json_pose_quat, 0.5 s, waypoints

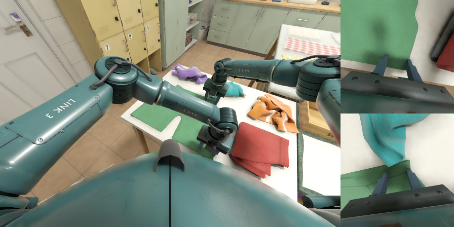R 585 -225 835, 0 0 -100, -53 -85 -1, 48. L 307 -156 834, 0 0 -100, -53 -85 0, 48. Base. Head 0 52. Camera 104 0 1332, 62 0 -78, 0 -100 0
{"right": {"position": [0.585, -0.225, 0.835], "rotation": [0.003, -0.961, 0.277, -0.001], "gripper": 0.048}, "left": {"position": [0.307, -0.156, 0.834], "rotation": [0.001, 0.961, -0.276, 0.000], "gripper": 0.048}, "base": [0.000, 0.000, 0.000], "head": [-0.001, 0.901]}

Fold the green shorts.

{"right": {"position": [0.584, -0.225, 0.831], "rotation": [0.003, -0.962, 0.275, -0.001], "gripper": 0.031}, "left": {"position": [0.307, -0.156, 0.831], "gripper": 0.032}}
